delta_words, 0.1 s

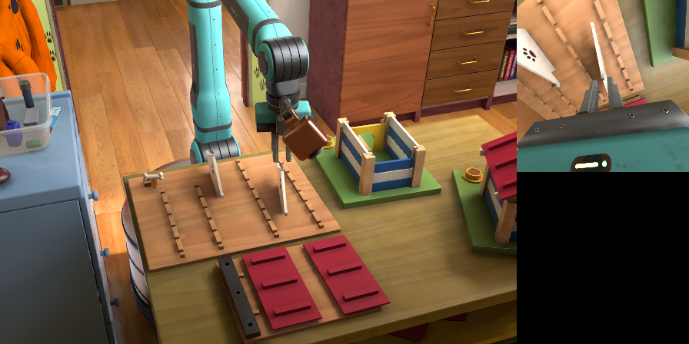R 46 710 1109, 0 100 0, 100 0 6, 17. Camera 839, 0 56 83, 100 1 0

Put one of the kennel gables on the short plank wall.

R down 3
